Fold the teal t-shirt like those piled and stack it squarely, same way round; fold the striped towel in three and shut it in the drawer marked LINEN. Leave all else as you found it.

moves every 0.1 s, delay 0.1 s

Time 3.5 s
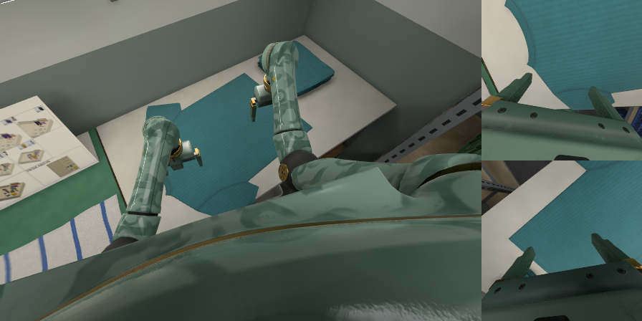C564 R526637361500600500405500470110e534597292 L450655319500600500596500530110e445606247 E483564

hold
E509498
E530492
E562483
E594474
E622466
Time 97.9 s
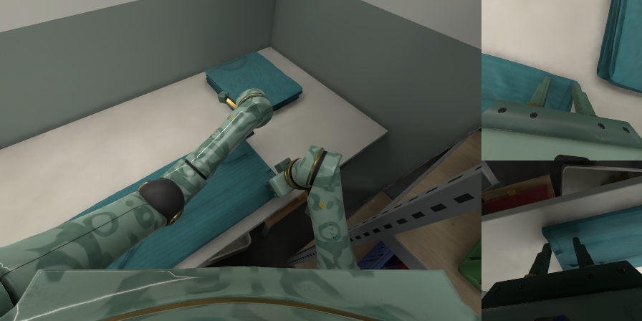C558 R526631311478593531418499443042e555613233 L494630358473588539582500557042e462590283 E500558

R501505500e503500499 L500507501
R500504500 L500506500
R501503500 L500504499
R501503499 L500503499
R500502500 L500502500
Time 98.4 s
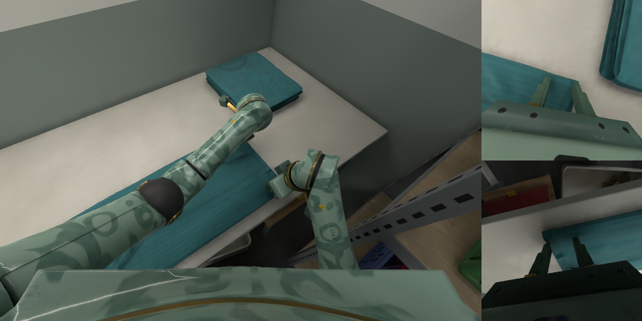C558 R526633311478593531418500443042e555613232 L494633358473588539582500557042e461590283 E500558

hold
hold
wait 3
R500501499 L500501500
R500503499 L500503500
R500504499 L500504500
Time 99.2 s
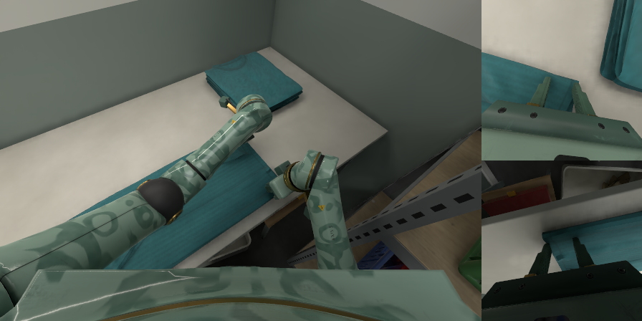C558 R526634311478593531418500443042e554613231 L494634359473588539582500557042e461590283 E500558

R500503500 L500504500
R500503500 L500503499
R500503500 L500504499
R500503499 L500504500
R500504499500500499492 L500504500499501500492
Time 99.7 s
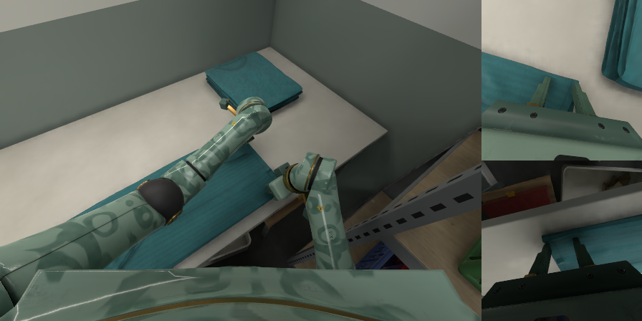C558 R526635312478593531418500443042e554613230 L494635359473588539582500557042e461591283 E500558

R500504499 L499504499
R499504499499500500497 L498504498499500500490
R498504499 L497504498
R497503498499500500493 L496504498499500500495
L496505498
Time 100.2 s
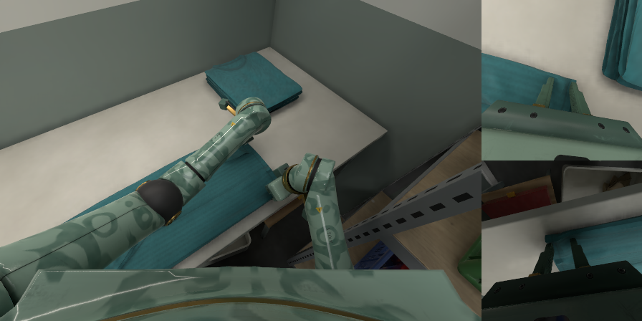C558 R525636311478593531418500443027e553613230 L493635359474588539582499557027e461591283 E500558

R497504498500500500496 L496504498499500501495
R497503498 L496504497
R497503498499500500494 L496504498499500500494
R497504498 L496504498
R497503498499500500495 L497505498499500500495
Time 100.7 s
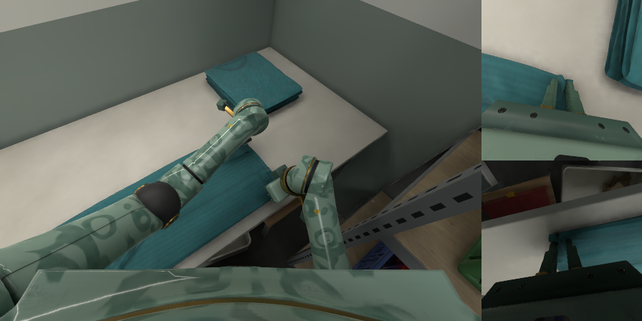C558 R525636310479593531418501443017e552612229 L492635358474588539582499557017e459592282 E500558

R496503497 L497505498
R500500501500500500493 L500500501500500500493
R500500501500500500493 L500500501500500500493
hold
L500501500
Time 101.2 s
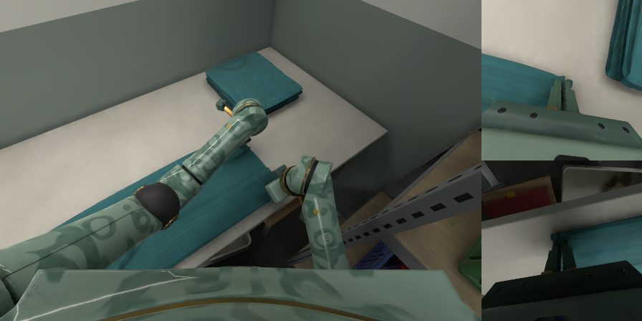C558 R525635310479593532418501443005e552612229 L492635357474588540582499557005e459593281 E500558

hold
R500500500500500500490
R499498500 L499499500
R498496499 L498496499
R497493499 L497494499
R497491498 L497492499
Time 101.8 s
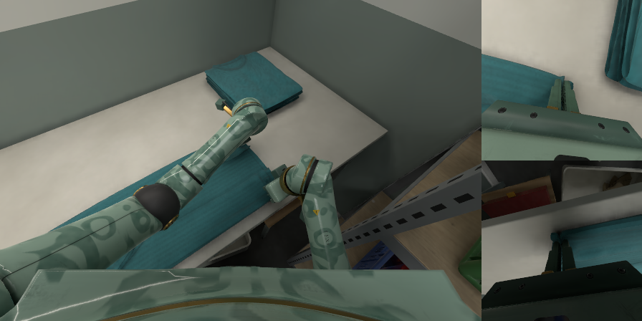C558 R524634310479593532418501443004e552612229 L491634357474588539583499557004e459593281 E500558

R497491498 L497491499
R497491499 L497491498
R497490499 L497490498
R497490498e505501507 L496490498
R497490498e505500507 L496491498
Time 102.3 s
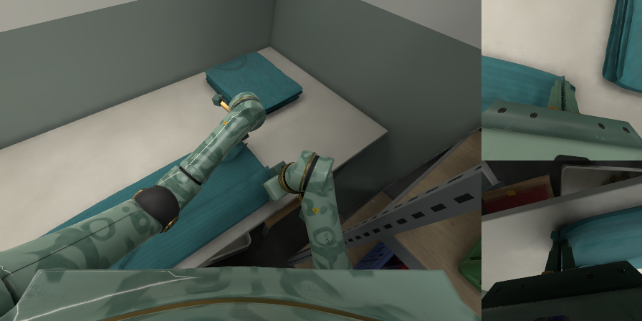C558 R523630309479593532418501443004e553612231 L490629356474588539583499556004e459594280 E500558

R497491499e504500507 L497492499
R497492499 L498493499
R498494499 L498494499
R499496499 L499496499
hold
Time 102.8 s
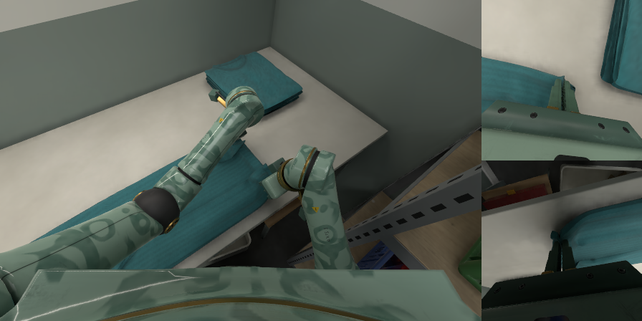C558 R521625309479593531418501443004e555613235 L488625356474588539583499556004e459594279 E500558

hold
hold
L500499500
Re507500503
Re512501506
hold
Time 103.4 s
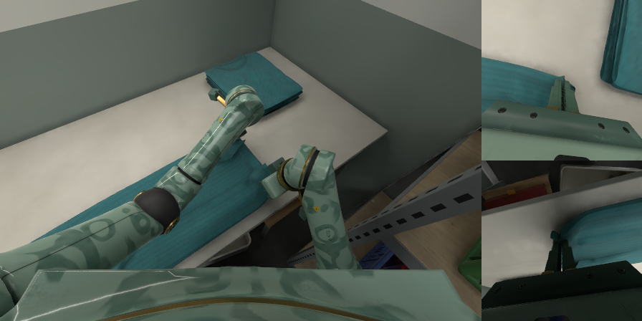C558 R521625309479593531418501443004e557613236 L488625356474588539583499556004e459594279 E500558

R500500500
hold
hold
hold
B498502500
B493510500
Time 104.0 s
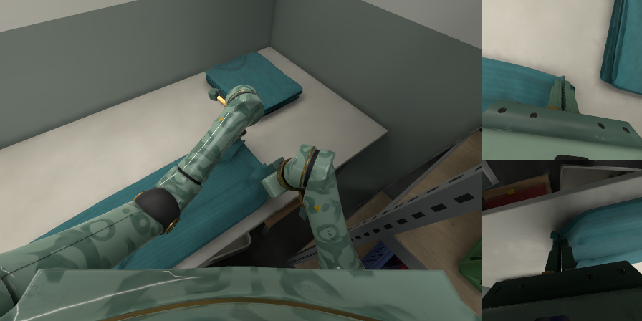C558 R521625309479593531418501443004e557613236 L488625356474588539583499556004e459594279 E500558

B487519500
B482527500
B479532500
B478533500
B479531500
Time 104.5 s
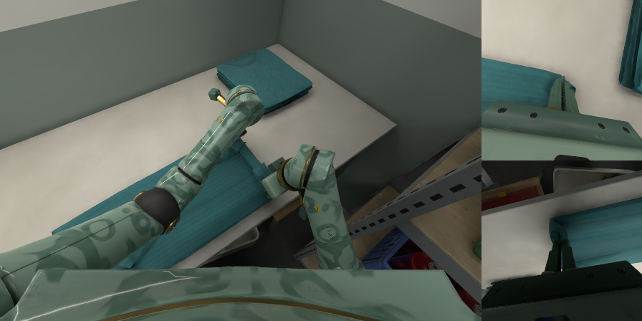C558 R521625309479593531418501443004e558613237 L488625356474588539583499556004e459594279 E500558

B483525500
B488517500
B494508500
hold
hold
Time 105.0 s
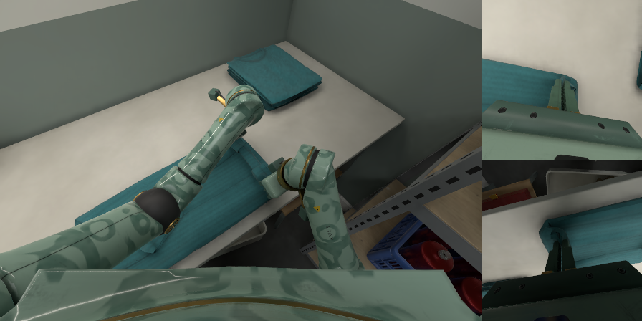C558 R521625309479593531418501443004e558613237 L488625356474588540583499556004e459594280 E500558

hold
hold
hold
R500495500e500496500 L500495500e500495500
R500487500e500488499 L500486500e500486499
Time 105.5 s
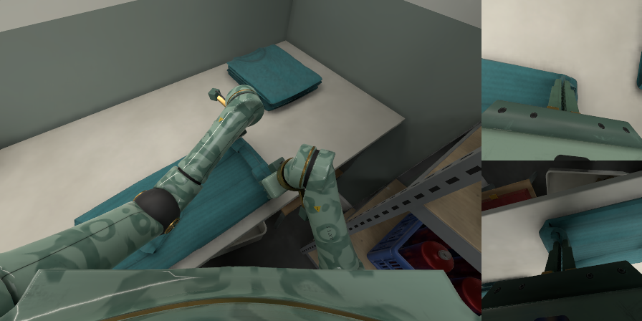C558 R521625309479593531418501443004e558613237 L488625356474588539583499556004e459594279 E500558

R500480499e500481499 L500479499e500478499
R500475499e501478501 L500474499e500475499
R500473499e502478504 L500473499e501475499
R500476500e501479501 L500477500e500476498
R500479500e499479499 L500480500e499477499
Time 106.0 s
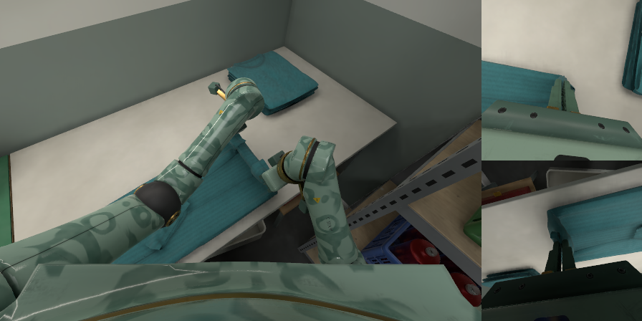C558 R521623313479593531418501443004e558612242 L488622360474588539583499556004e460592283 E500558

R500481500e498480497 L500481500e499477499
R500480500e499479498 L500480499e499477498
R500480499e500479498 L500480499e499477498
R500483499e498479496 L500483500e498477499
R500489500e496482493 L500490500e497480499
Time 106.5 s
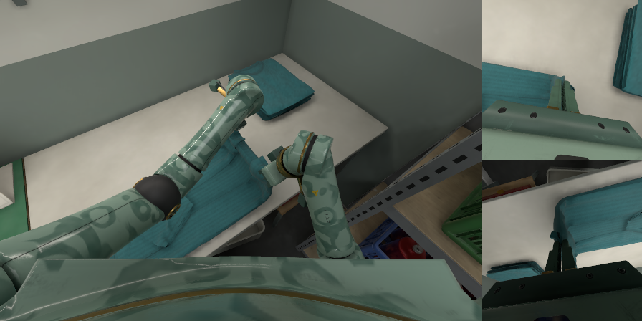C558 R521624316479593531418501443004e557612244 L488623363474588539582499557004e459590286 E500558

R500496500e498491495
hold
hold
hold
hold
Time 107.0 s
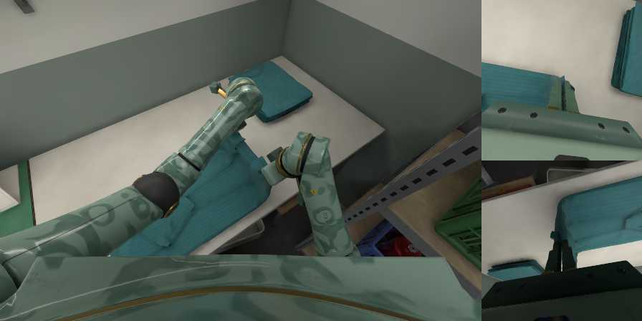C558 R521625316479593531418501443004e557612243 L488625363474588539582499557004e459590286 E500558

hold
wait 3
R499499501 L500499501 B498500500
R499499504 L499499504 B496499500
R498499506 L498499506 B494498500
R498499509 L498499509 B491498500
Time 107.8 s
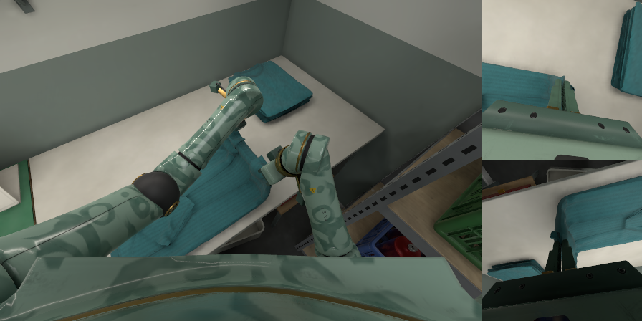C558 R521625318479593531418501443004e556612244 L488625365474588539583499556004e459589287 E500558

R498499511 L498499511 B488498500
R497499512 L497499512 B487497500
R497499512 L497499512 B487497500
R497499512 L497499513 B486497500
R497499512 L497499512 B487497500
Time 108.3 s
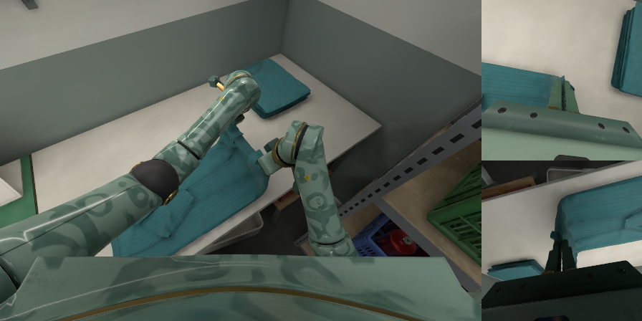C558 R519625324479593531418501443004e553611249 L486625372474588539582499557004e459584291 E500558

R498499510e498498510 L498499510 B489497500
R498500509e499498508 L498499509 B490498500
R499500507 L499500507 B492498500
R499499503 L499499504
R499499501
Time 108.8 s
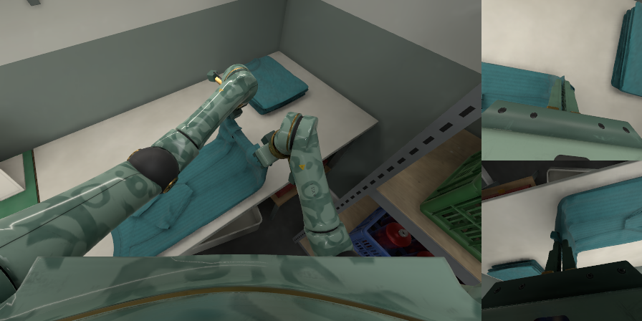C558 R518625329479593531418501443004e552610254 L485625377474588539582499557004e459580295 E500558

hold
hold
hold
hold
hold
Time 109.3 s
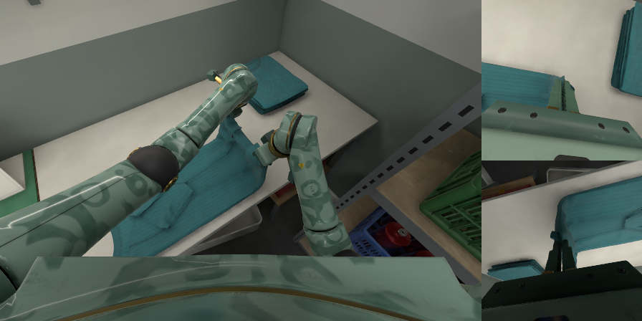C558 R518625330479593531418501443004e551610254 L485625377474588539582499557004e459580295 E500558

hold
hold
Re507500503
Re511500505
hold
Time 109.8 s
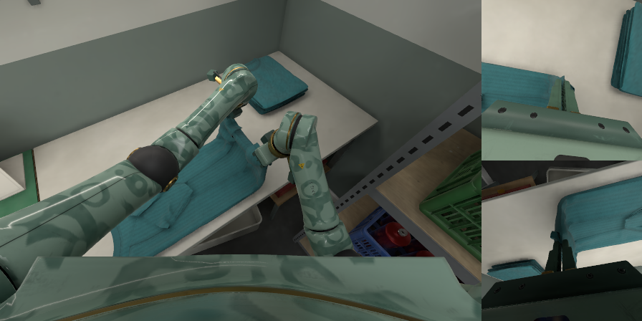C558 R518625329480593531418501443004e554610255 L485625377474588539582499557004e459580295 E500558

hold
hold
B499501500
B497505500
B493510500
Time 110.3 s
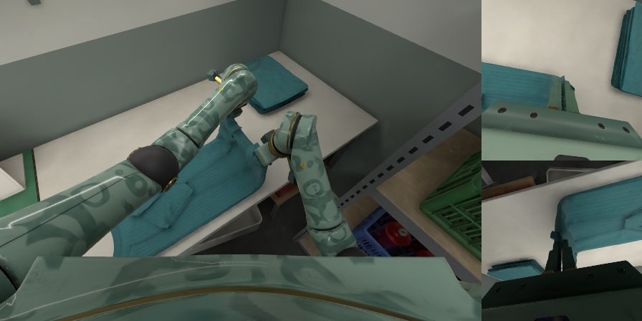C558 R518625329479593531418501443004e554610255 L485625377474588539582499557004e459580295 E500558

B489515500
B486520500
B483524499
B480528499
B477532500
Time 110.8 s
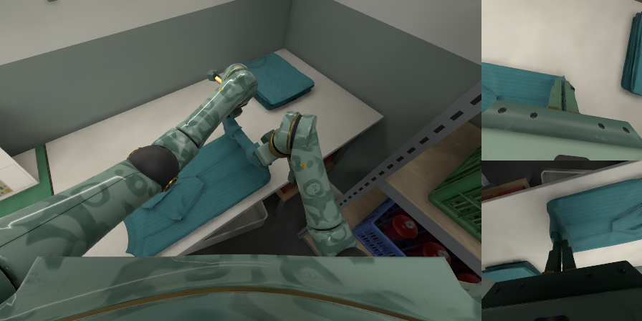C558 R518625329479593531418501443004e554610255 L485625377474588539582499557004e459580295 E500558

B475535500
B473537500
B471540499
B471541499
B471541500
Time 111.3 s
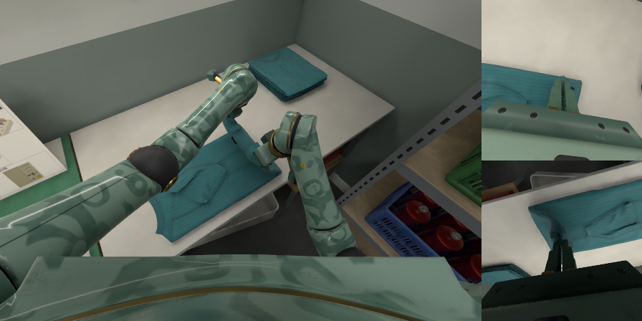C558 R518625329479593531418501443004e554610255 L485625377474588539582499557004e459580295 E500558

B470542500
B471541499
B472539499
B473537500
B476534500
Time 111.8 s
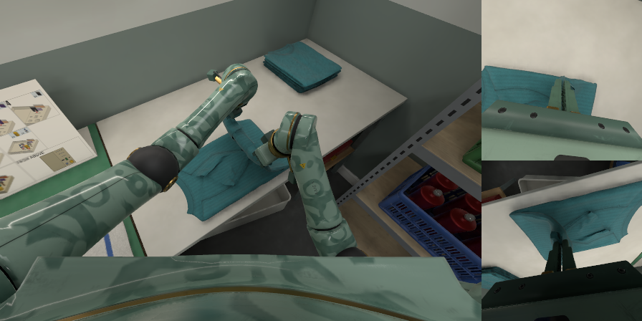C558 R518625330479593531418501443004e555610255 L485625377474588539582499557004e460580295 E500558

B478532499
B480528500
B483524500
B487519500
B490514500
